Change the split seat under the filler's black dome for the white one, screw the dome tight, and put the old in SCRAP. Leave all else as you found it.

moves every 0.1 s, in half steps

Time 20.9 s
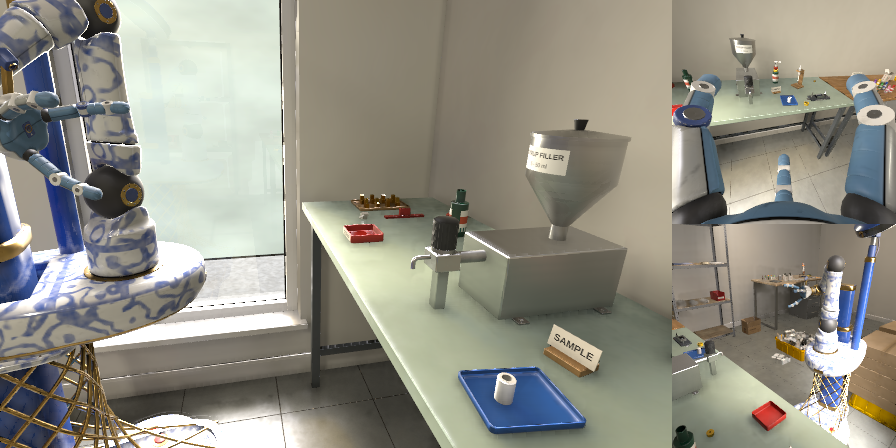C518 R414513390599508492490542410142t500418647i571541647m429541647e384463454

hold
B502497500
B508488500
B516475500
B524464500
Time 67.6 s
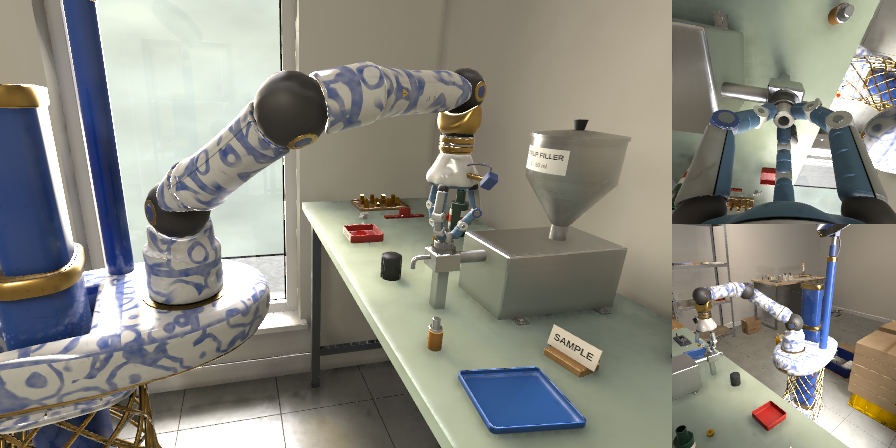C518 R552557427500600500401500511019t500482646i515509646m484509646e484503382

R500510498
R500510498
hold
R500498498
hold
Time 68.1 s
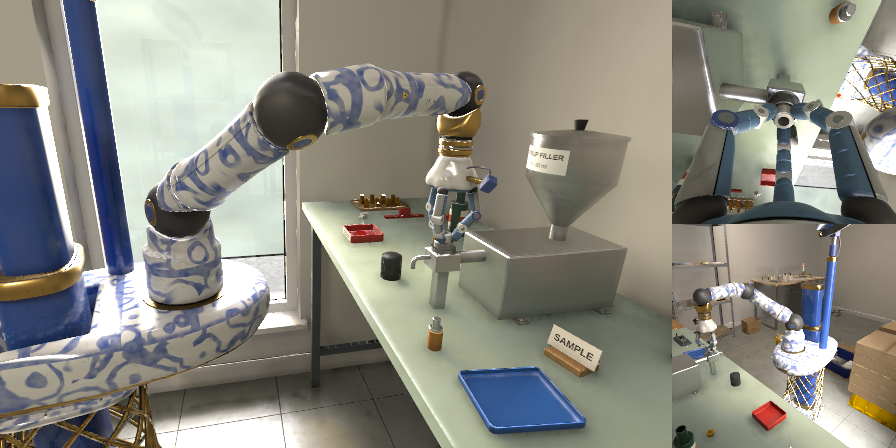C518 R552558427500600500401500511019t500482646i515509646m484509646e484503382

hold
hold
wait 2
R500498498t500502499i498498499m503498499
Rt500501500i499500500m501500500
R500496498t500499500i501500500m499500500
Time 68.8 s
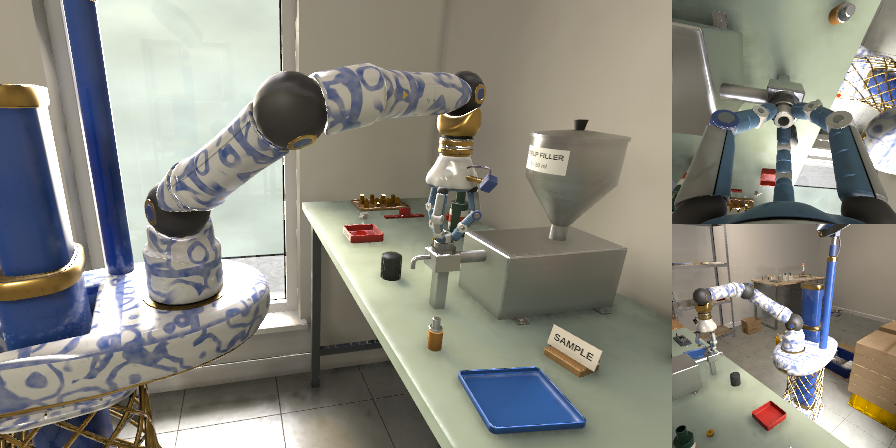C518 R552558427500600500401500511021t500482646i515509646m483509647e484503382

R500492498t500498500i501501500m499501500
R500476498t500497500i502501500m498501500
R499460494500502500500t500497500i503502500m498501500
R491460469500508500500t500497500i504502500m497502500
R483472438500512500500t500497500i504502500
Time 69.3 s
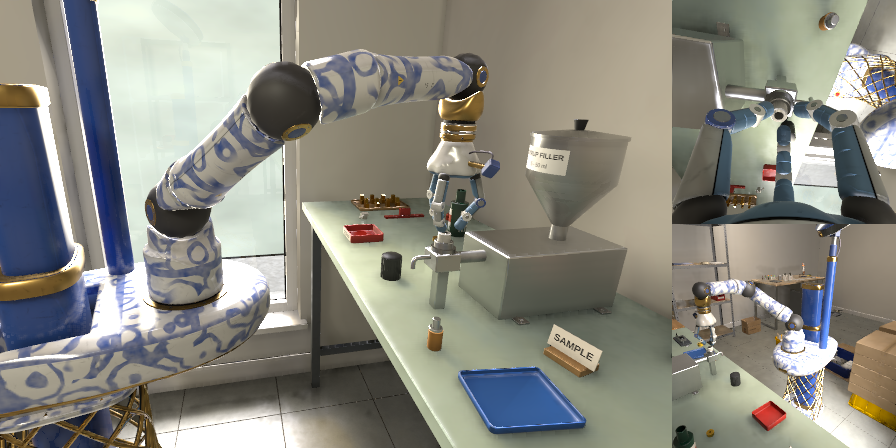C518 R551551422500600500401501514028t500478646i519511646m480511647e482500382

R477502419500516500500
R476532417500518502500t500498500e458510448
R477554421500520502500m499501500e462520447
R477562423500520502500e463520451
R479566429498520500500e466520456
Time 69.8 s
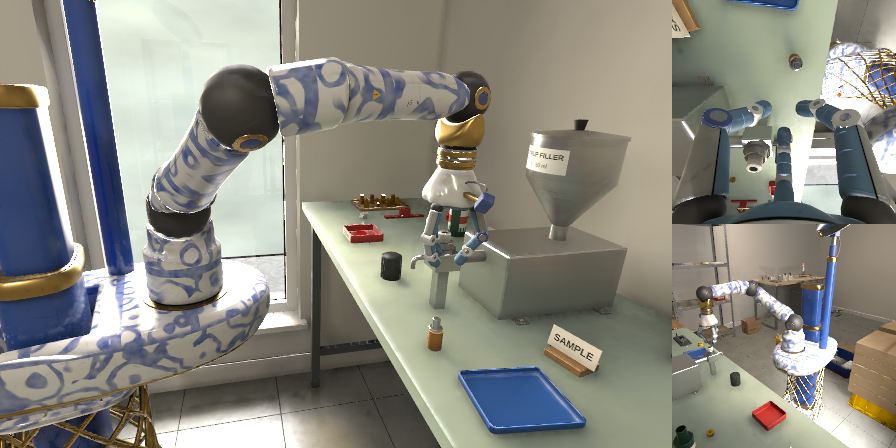C518 R545561401500600500405500531033t500475646i521512646m479512647e471502369

R480568437500518500500
R486562452500512500500i501500501
R489550470500508500500
R497530484i501500500
R499514494
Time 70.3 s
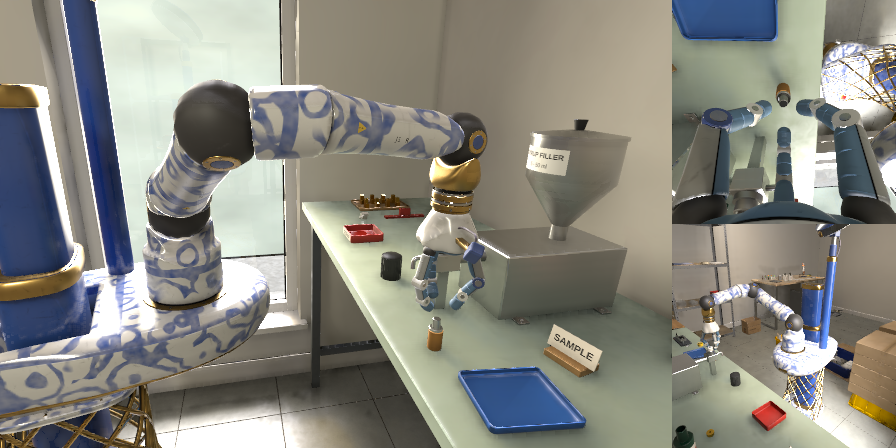C518 R542574392500600500408500539034t500475646i522512647m478513647e466507362

hold
hold
hold
R502516500t500504500i496498500m505497499
R502534498
R502544498i496498500m504497500
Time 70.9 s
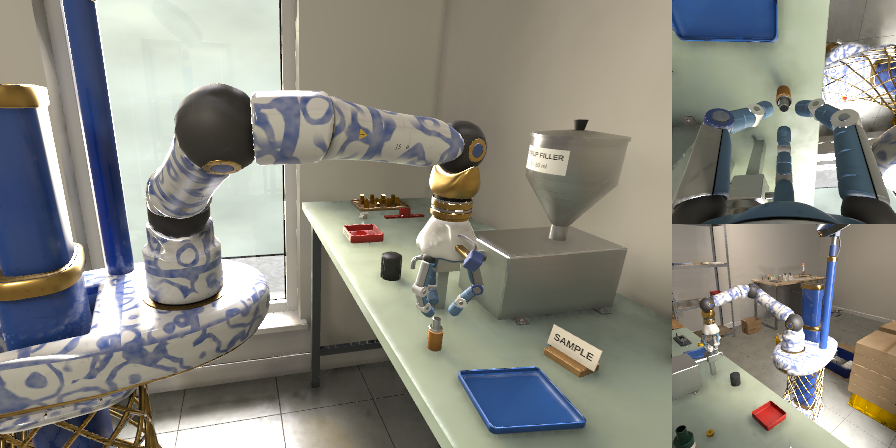C518 R542578392500600500408500538028t500478646i519511646m481511646e467508362

R500540500i498499499m502499499
R500526502t500504498i494497497m506497497
R500512500t500499500i499500500m501500500
Rt500502499i496498499m504498499e501508496
Rt500503500i496498499m504498499
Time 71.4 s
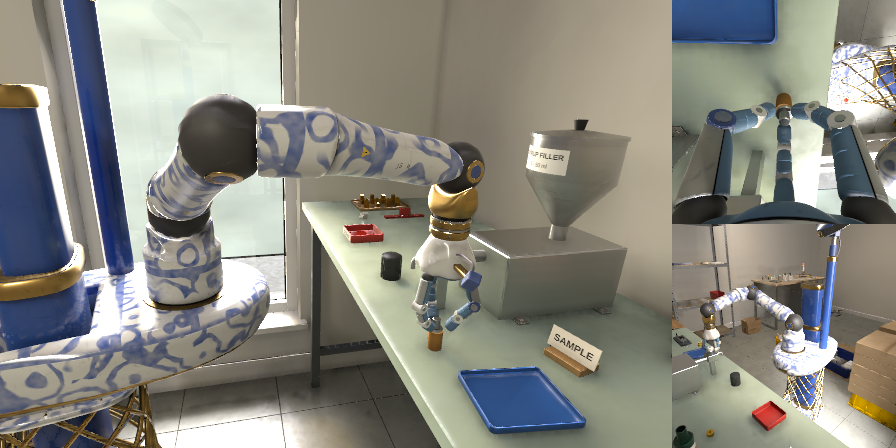C518 R542584392500600500408500538021t500480645i516509645m485509645e468511361

R500500500t500504499
Ri497498498m503498498
Rt500497501i504502502m495503502
Rt500497502i505503503m494503503
hold
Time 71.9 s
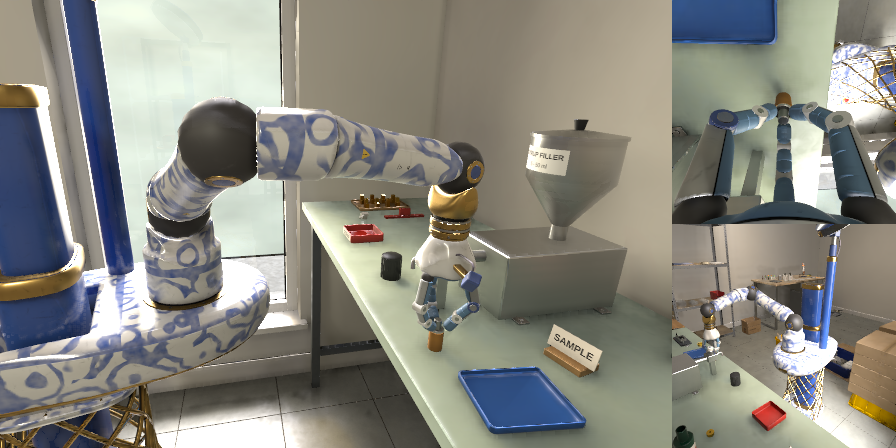C518 R542584392500600500408500538019t500481646i515509646m485509646e468511360

Rt500502501i498499501m502499501
Rt500505500i496498500m504498500
Rt500505500i495497500m505497500
Rt500505500i495497500m505497500
Rt500505500i495497500m505497500
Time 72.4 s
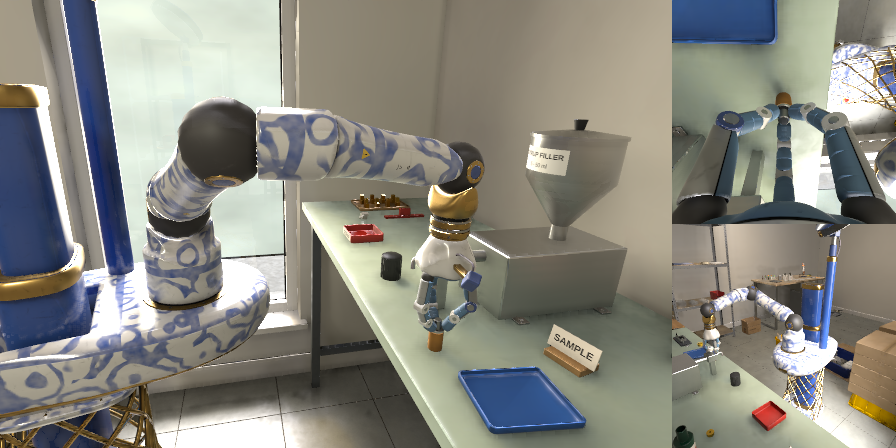C518 R542584392500600500408500538012t500486647i512507647m488507647e468511360

Rt500505500i495497500m505497500
Rt500502499i496498498m503498498
Rt500505497i492495495m508495495
R500494500i492495494
R500478500m507496496
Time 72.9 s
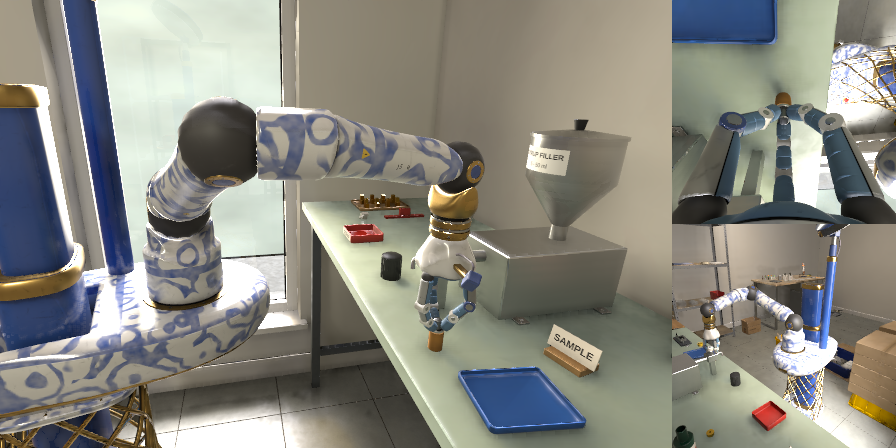C518 R542583392500600500408500538009t500487647i511506647m489506647e468511360

R500462500i493496496
R500450502498498500500i494496497m506497497
R502440508498496500500i493496496m507497496
R507424521500492500500
R512414536500486500500t500505497e514476528
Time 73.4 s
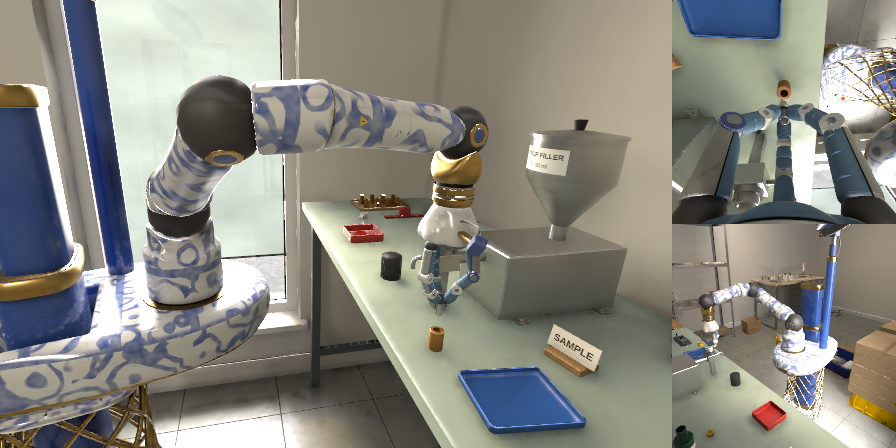C518 R543569393500600500407500536009t500487647i511506647m490506647e467505364

R516414554500482500500
R519420568500482500500
R522428575500480500500
R523436581500480500500
R524446585500482502500
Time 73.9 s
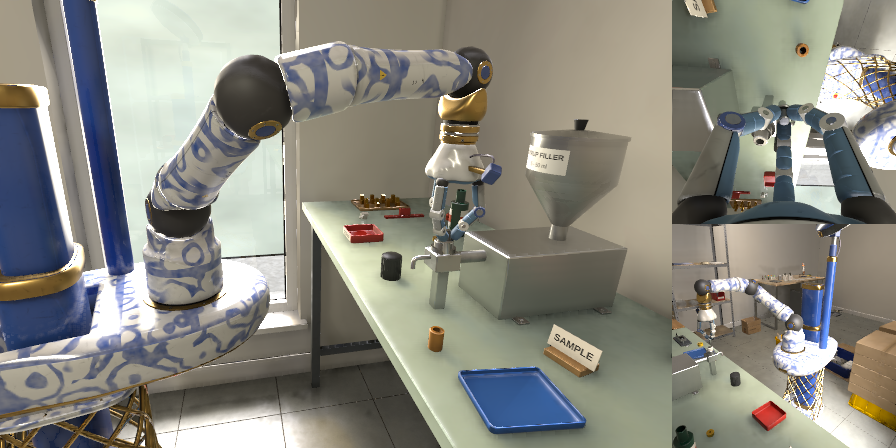C518 R548549411500600499402500519009t500487646i511506647m490506647e475499376

R524458583500484500500
R521480571500488500500
R515498550500494500500e528508527
R507504525
R501504506
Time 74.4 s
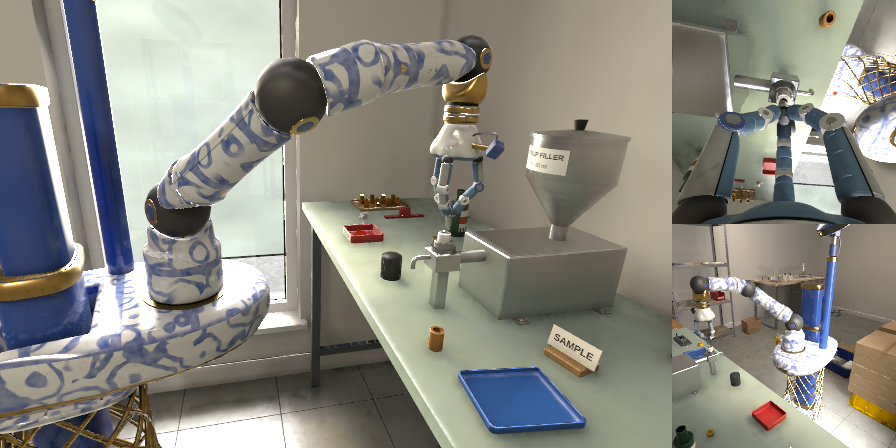C518 R552544426499600499401500511009t500487646i511506647m490506647e484499386

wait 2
R500500500
hold
R500502500
R500506502
R498508502
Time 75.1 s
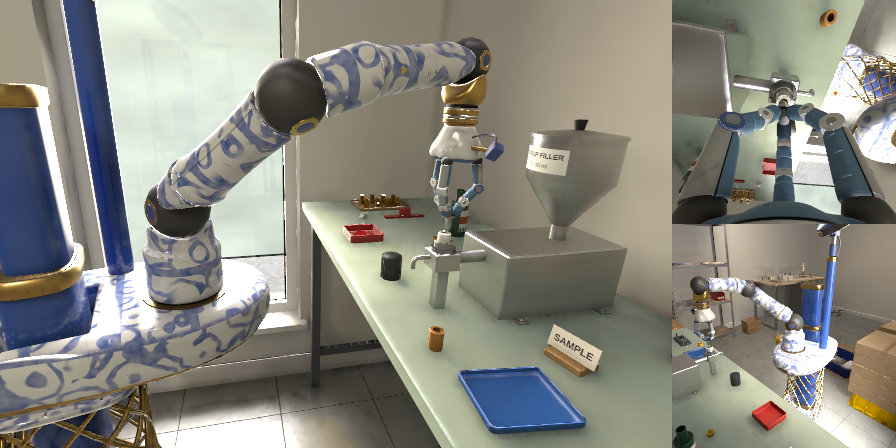C518 R552545426500600499401500511009t500487646i511506647m490506647e484499386

R498510502
R500510500
R500510500
R500508500
R500498500
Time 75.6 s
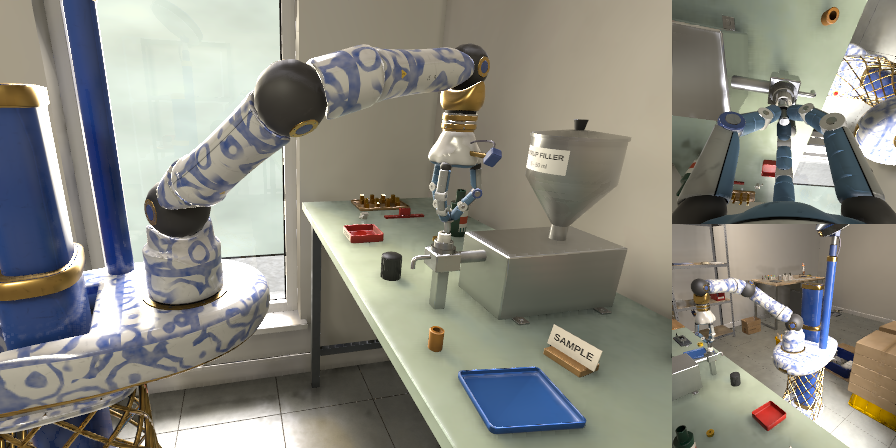C518 R552548427500600499401500511009t500488646i511506647m489506647e484499385

hold
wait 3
R500500500
hold
R500498500
R500494500498498502500
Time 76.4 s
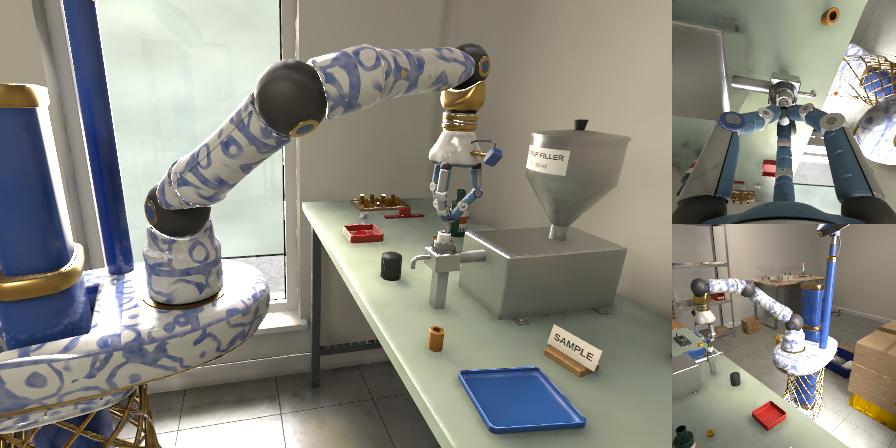C518 R552547427500600499401500511009t500487646i511506647m490506647e484499385

R500494500497498507500
R500498502498500511500
hold
hold
R498498500
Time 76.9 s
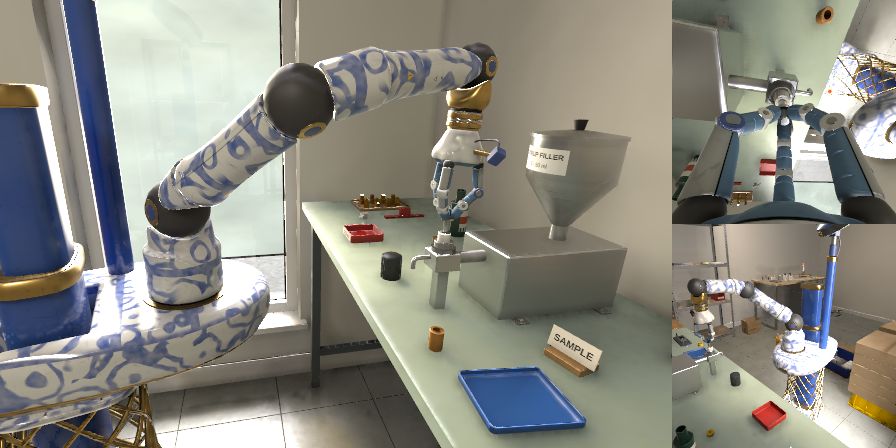C518 R552547427494600498401495511009t500487646i511506647m490506647e486500388

hold
hold
R500502500
R500506500
R500510500
R500512500
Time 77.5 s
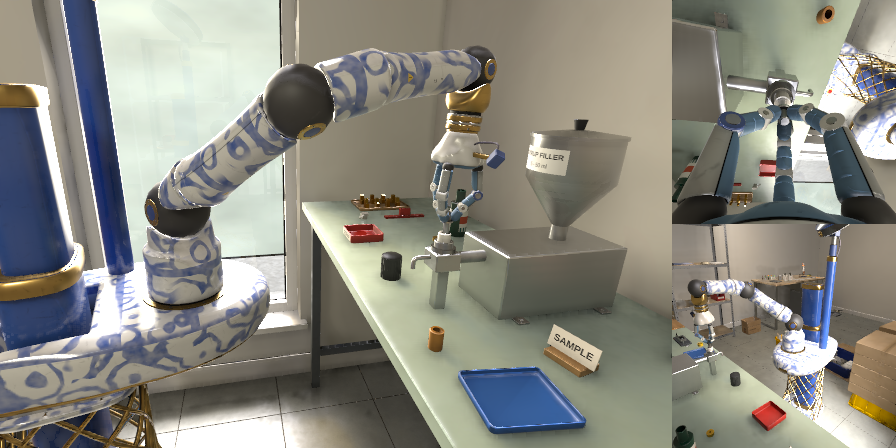C518 R552548427494600498401495511009t500487646i511506647m490506647e486500388

R500512500
R500510500
R500510500
R500510498
R500510498
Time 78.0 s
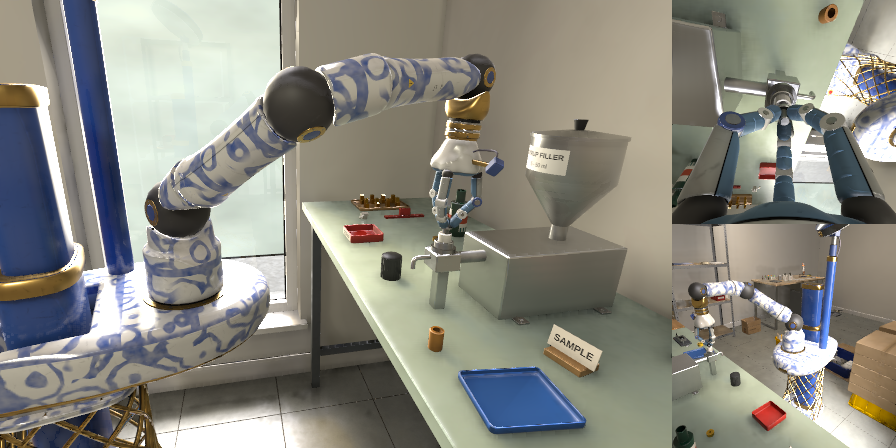C518 R552551427494600498401495510009t500487646i511506647m490506647e486501387

R500510500t500503499i494495496
R500510500t500502499i495496497m506497497
R500510500
Rt500503499m505497497
R500502500
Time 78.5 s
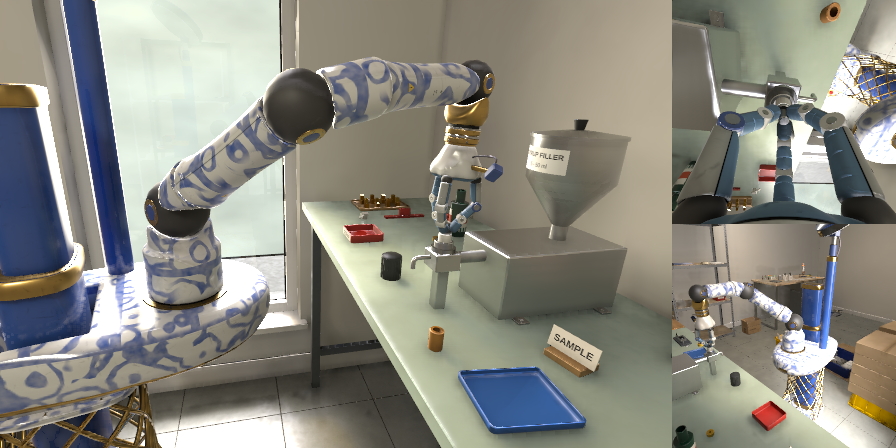C518 R552553427495600498401495510009t500487646i511506647m490506646e487502386

R500500500
hold
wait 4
R500498500t500502499i496498498m503498498
Rt500501500i499499500m501499500
R500498500t500499500i501500500m499500500
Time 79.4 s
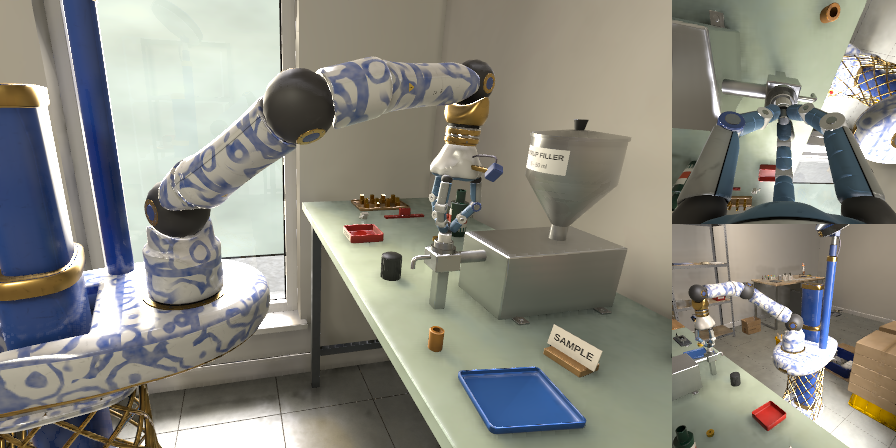C518 R552553427495600498401495510010t500486647i511506647m489506646e487502386

R500494500t500498500i501501500m499501500
R498474502500498500500t500498500i502501500m498501500
R494458509500496500500t500497500i502501500m498502500
R479468535500492500500t500494500i506503500m494504500
R466492562500486498500t500489500i510506500m490506500
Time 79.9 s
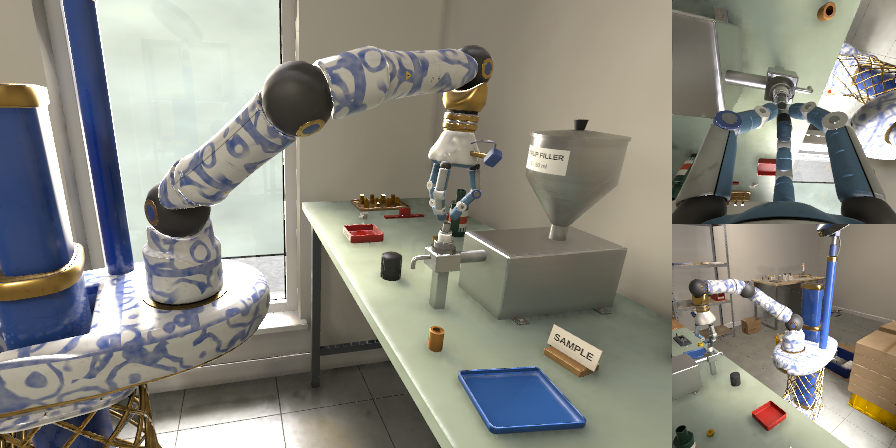C518 R550547430495600498400495508017t500482647i514508647m486508647e486499388

R457522579502482498500t500485500i514508500m486508500
R456546579503480497500t500483500i516510500m484509500e504506499
R459564574503478497500t500486500i514508500m486508500e511516496
R462570571503478497500e516518501
R463572567503480497500e518518506
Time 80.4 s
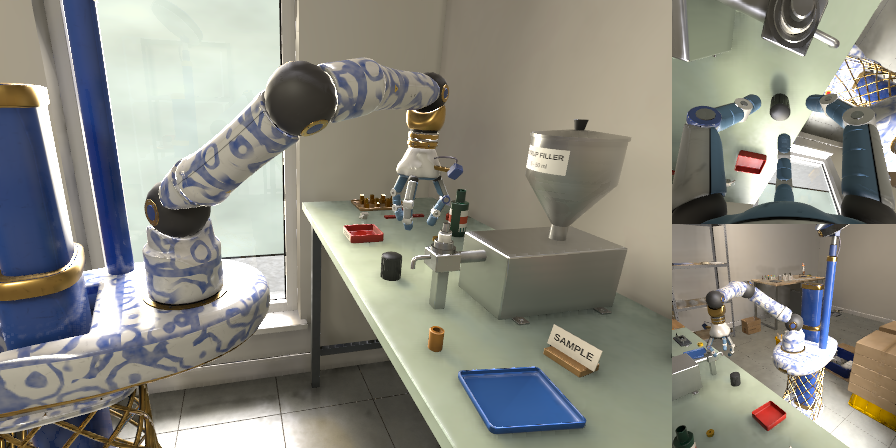C518 R540559449498600498401498489061t500461647i533519647m467519647e487500389

R464572563503482497500e521520510
R470562551502486498500e519518510
R477548538502492500500
R488530519502496500500
R495512507
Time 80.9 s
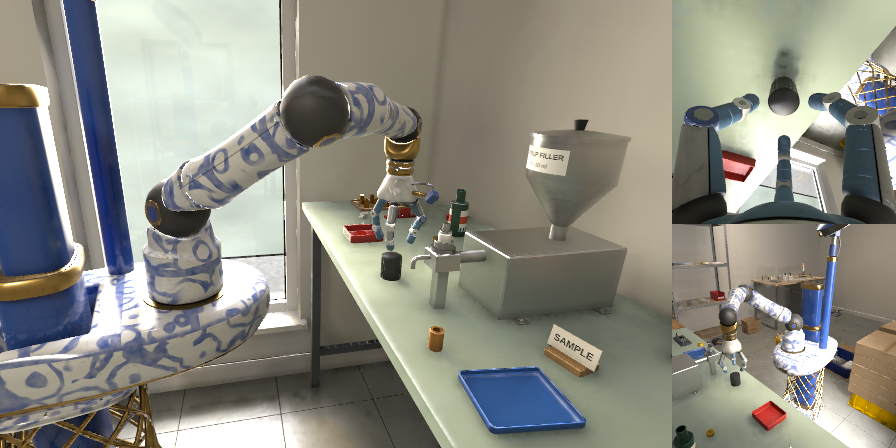C518 R533574461499600499402499479064t500460647i535520647m465520647e491504392

hold
hold
R502500500
hold
R500504500t500503500i497499500m502498500
R500524500t500503499i496498499m503498499
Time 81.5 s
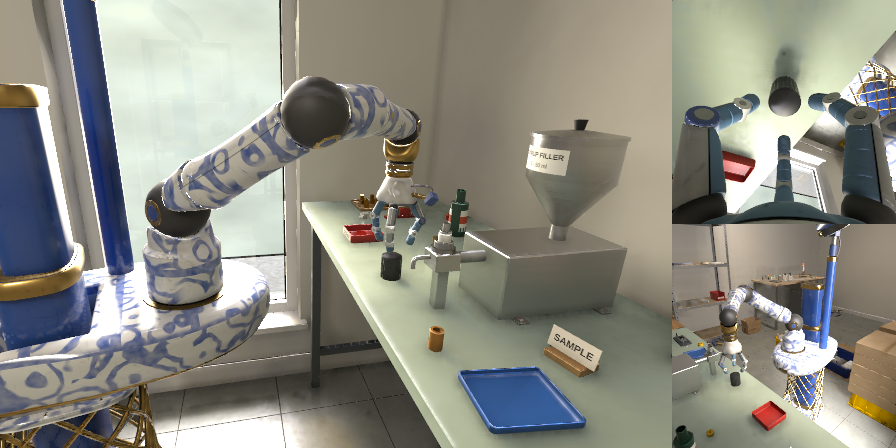C518 R533575461500600500402500479062t500461647i534519647m466520647e491504392

R500548498t500507498i492496498m508495498
R500562498t500501500i499499500m501500500
R498558500t500504500i496498500m504498500
R500538500t500499501i502501501m498501501e512520497
R500518500
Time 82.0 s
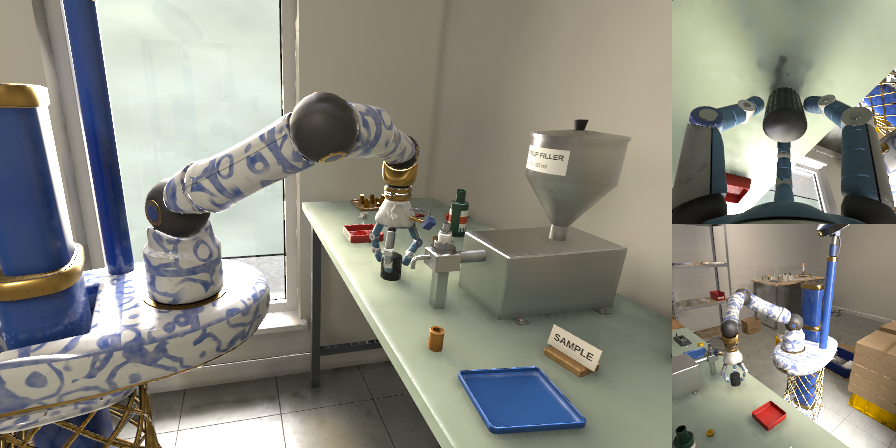C518 R533588461499600500402499479053t500465646i530517646m470517646e494509392

hold
hold
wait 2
Rt500505500i495498500m504498500
hold
Rt500505500i495497500m504498500
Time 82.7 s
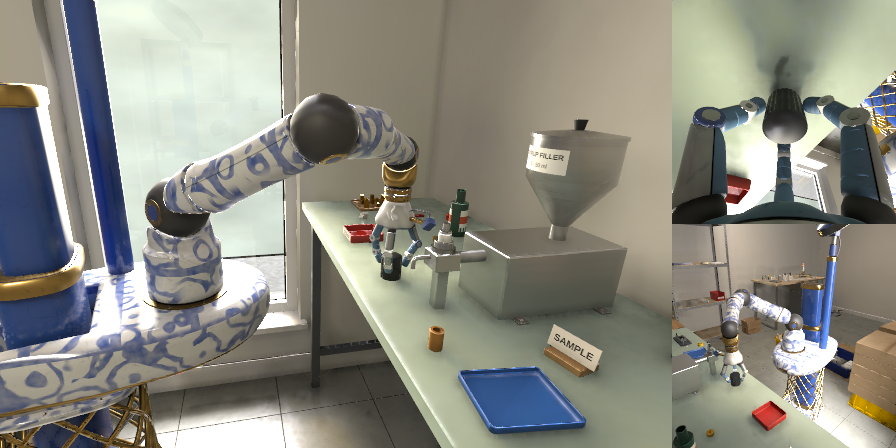C518 R533588461500600500402500479048t500469647i527516647m472516646e495509391

Rt500505500i496497500m504498500
Rt500505500i496497500m504498500
Rt500501500i499500500m504498500
Rt500503499i495497498m504498499
Rt500508497i489493495m510494496
Rt500514495i483490492m515491493
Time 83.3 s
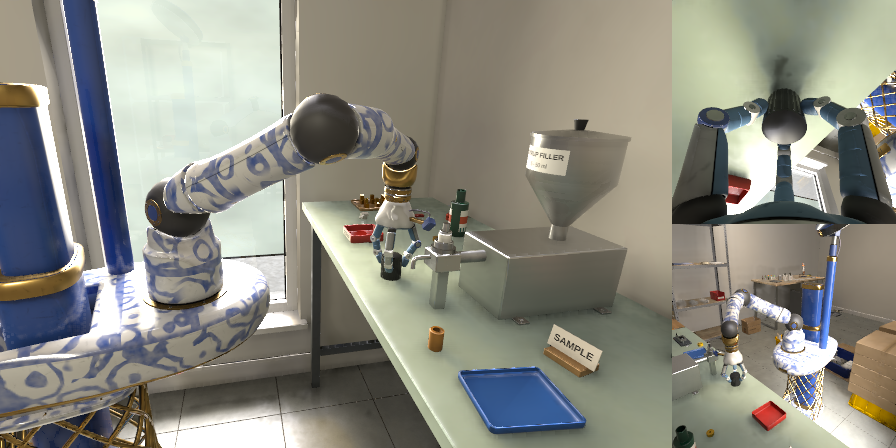C518 R533588461500600500402500479042t500471647i525514646m475515646e495509391

Rt500514495i483490493m516490493
R500486498
R501460496500502500500
R506434489500506500500
R513414477500510500500m516491493
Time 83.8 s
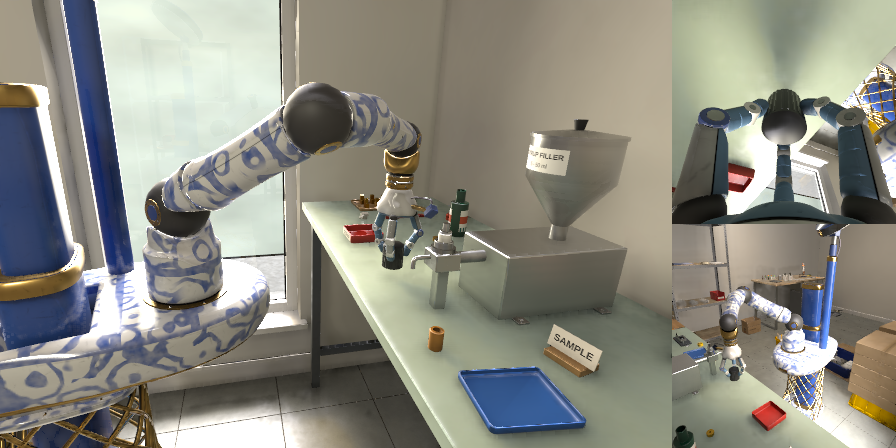C518 R534578460500600500402500481041t500472646i525514646m475514646e492506391

R520404467500512500500e471468490
R524404458500514500500e473472489
R526408451500516500500e474474491
R530410447498516500500e476476495
R532414440498518500500
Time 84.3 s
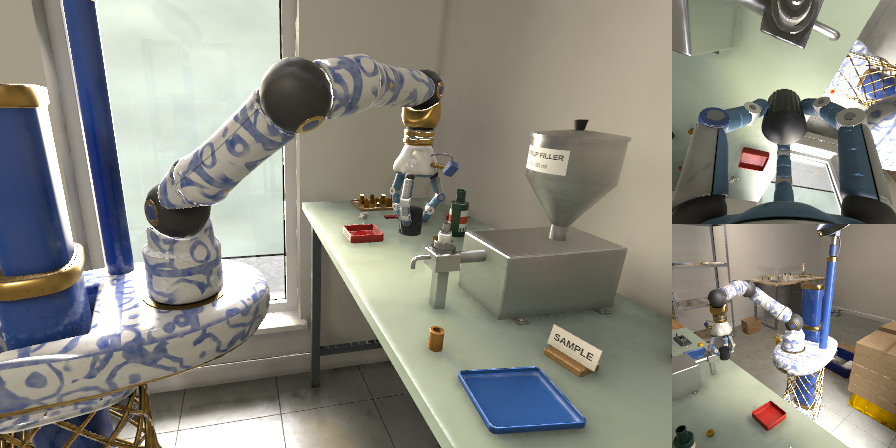C518 R540554448500600500400500495041t500472646i525514646m475514646e485498388

R536418437498518500500
R537426433500516500500
R540434428500514498500
R538462430498512498500
R531502444498510500500
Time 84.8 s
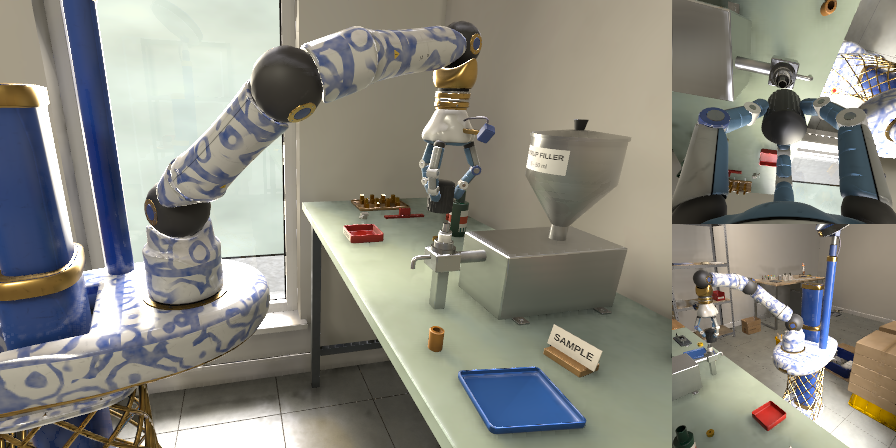C518 R550539430500600500400500508041t500472646i525514646m475514646e482495389

R521532463498506500500
R509540484e504520481
R501538496
R500536500
R500534500
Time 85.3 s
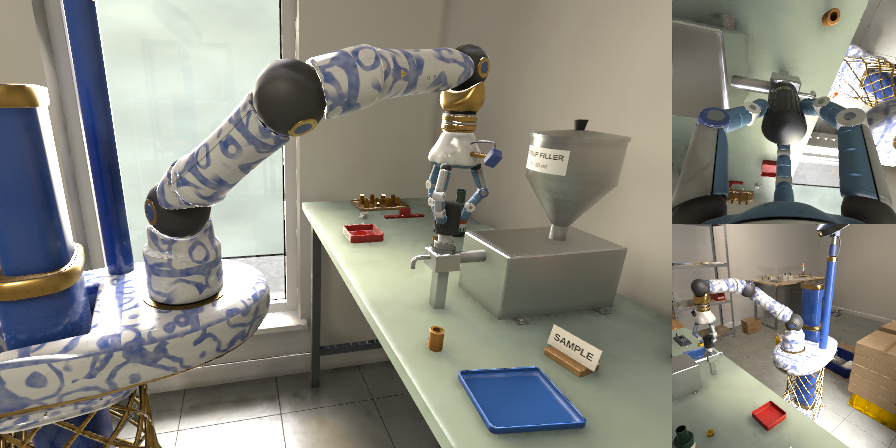C518 R552549427500600500400500510041t500472646i525514646m475514646e484499385

R498534502
R500528500
R500516500
R500506500
hold
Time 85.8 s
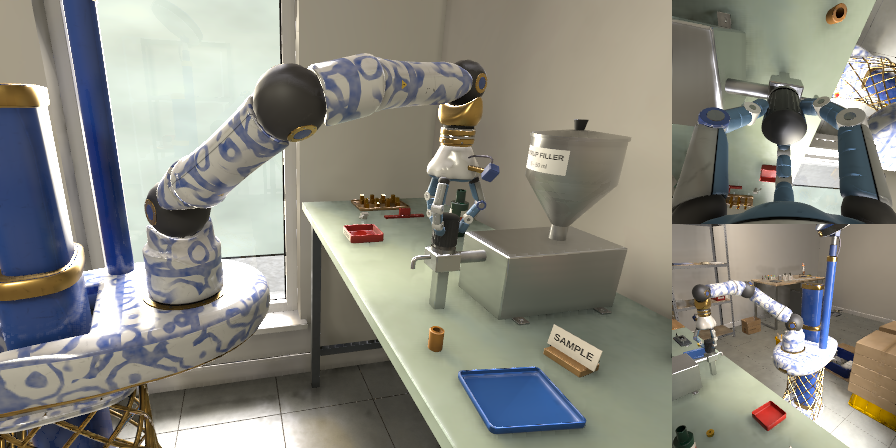C518 R552554427500600500400500510041t500472646i525514646m475514646e484501383

Rt500513495m516492494
hold
hold
R500498498500528500500
R500498498500560500500
R500498498500590500500e490480510
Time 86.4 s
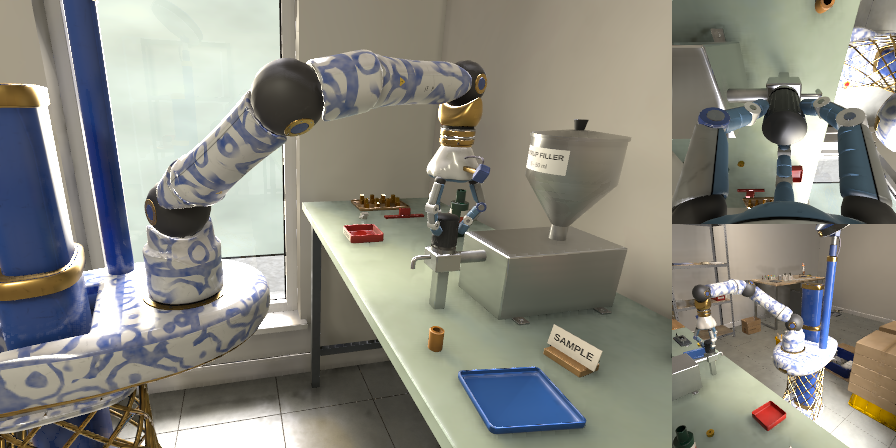C518 R552554427500600500407500536041t500472646i525514646m475515646e483499384

R500498498500608500500
R500498498500620500500
R500498498498622500500e489470523
R500498498498622502500
R500498500500620502500
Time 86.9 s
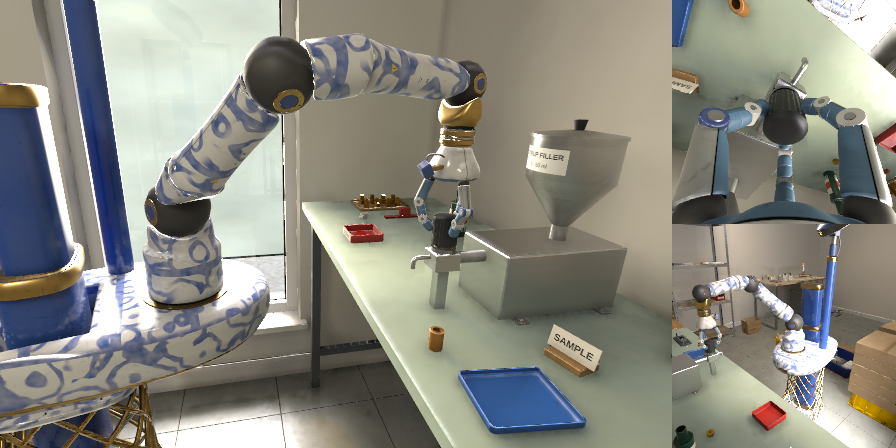C518 R552554427500600500485500599041t500473646i525515647m475516646e480492389

R500498500500622500500e487474525
R500498500498622500500
R500498500498620500500
R500498500500620500500e489478527
R502498500500620500500i482492492m514490493
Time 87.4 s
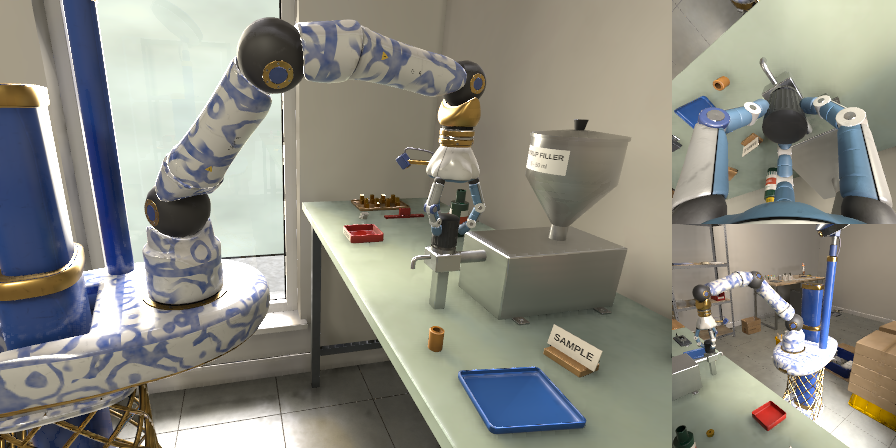C518 R552554427500600500581500559041t500472646i526514647m476515646e477486396

R502498500500620500500
R502498500498620500500e494484528
R500498500498620500500
R502498498500620500500
R502498498500620500500
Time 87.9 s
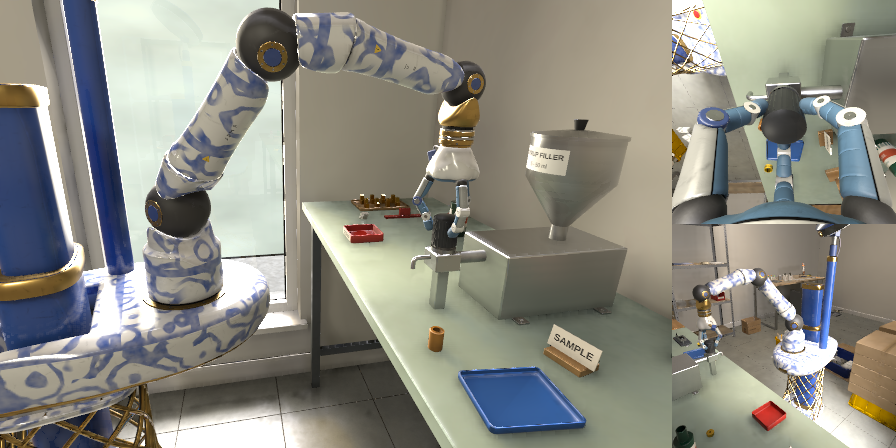C518 R552554427500600500590500457041t500472646i525513646m476514646e475481404

R502498500500620500500e497490523
R502498500500620500500
R502498498500620500500i483493494m515492494
R502498498498620500500
R502498500498620500500e498494521
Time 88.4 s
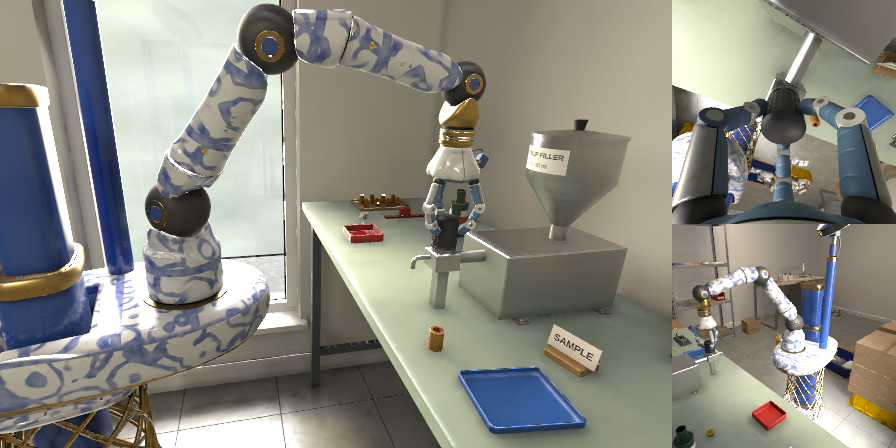C518 R552554427500600500516500401041t500471646i524514646m475514646e473479410

R502498500500620500500
R502498498500620500500
R502498498498612500500
R502498500498572500500
R500498498500528500500
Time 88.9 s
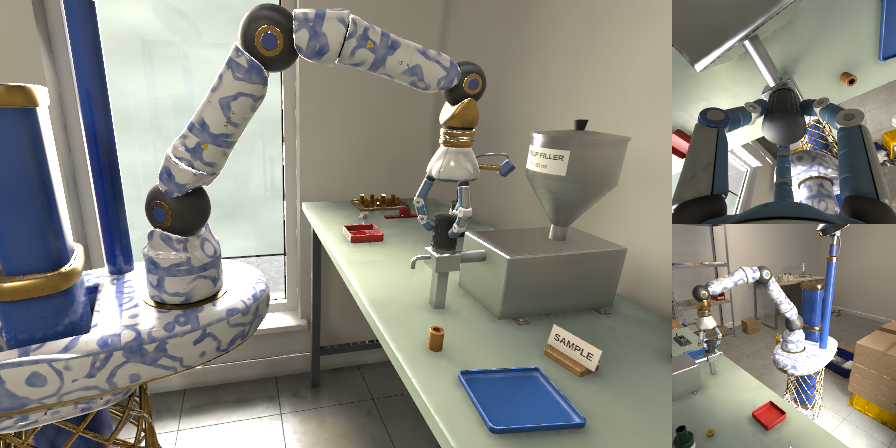C518 R552554427500600500428500431041t500472646i524515646m474514646e473477415

R500498498
Ri485491493m517492493
R500500500500500500500
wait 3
R500500500500500500500
hold
hold
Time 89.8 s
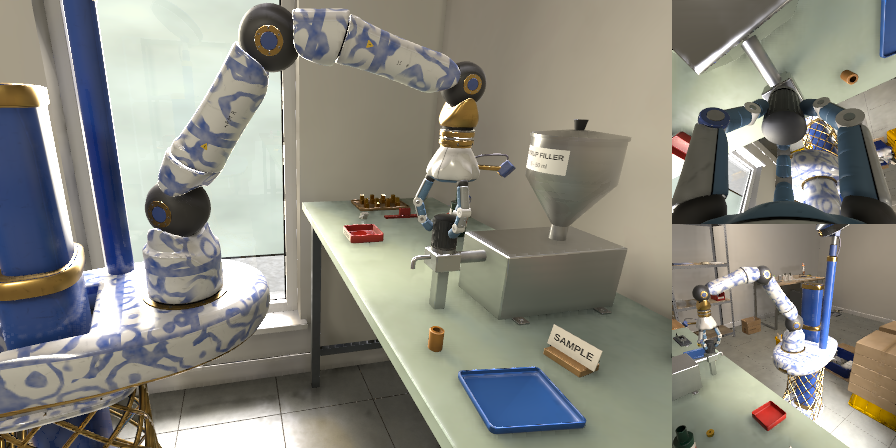C518 R552554427500600500427500432041t500472646i524515646m474514646e473477416

hold
Ri485491494
R500498498500496500500t500506498i493496497m508496497
R502498498500492500500t500499500i500500501m500500501
R502498498500490500500i501500500m499501500
R500498498500486500500t500499500i502500500m499501500
R500498498500462500500t500498499i502501499m499501499
